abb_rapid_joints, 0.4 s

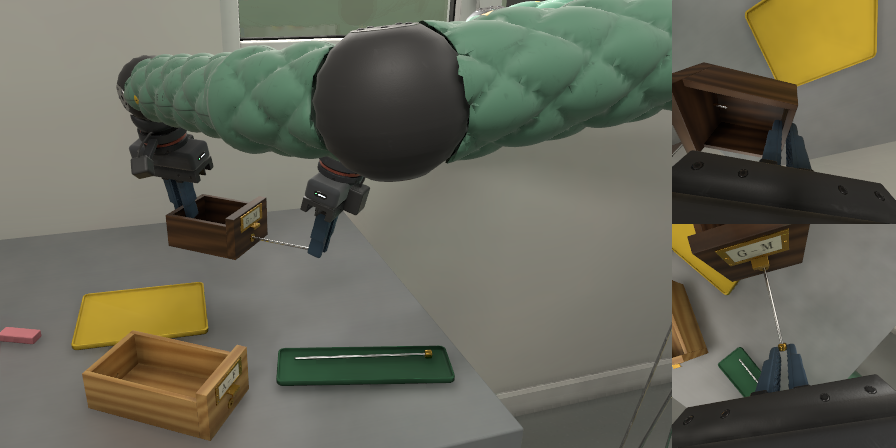R joints 80 -15 -96 81 66 -84 86, 625 446 122, 25 5 -97, 20 -98 0, 11. L joints 81 62 -89 85 99 -74 122, 848 496 143, 6 -25 -97, 98 21 0, 8. Torso joints 767. Camera 143 1114 517, 51 -76 -40, -83 -56 1
T_ROB_R: MoveAbsJ [80.4,-14.6,-95.6,80.6,65.7,-83.9,85.9], vmax, fine, tool0;
T_ROB_R: g_MoveTo 10.5;
T_ROB_L: MoveAbsJ [81.2,61.8,-89.4,84.7,98.7,-73.6,122.4], vmax, fine, tool0;
T_ROB_L: g_MoveTo 7.7;
Set_torso [767.2];

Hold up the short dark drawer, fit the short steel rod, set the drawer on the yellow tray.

T_ROB_R: MoveAbsJ [80.9,-15.7,-95.4,74.0,66.7,-81.8,80.7], vmax, fine, tool0;
T_ROB_R: g_MoveTo 0.5;
T_ROB_L: MoveAbsJ [81.2,61.8,-89.4,84.7,98.8,-73.8,122.4], vmax, fine, tool0;
T_ROB_L: g_MoveTo 0.5;
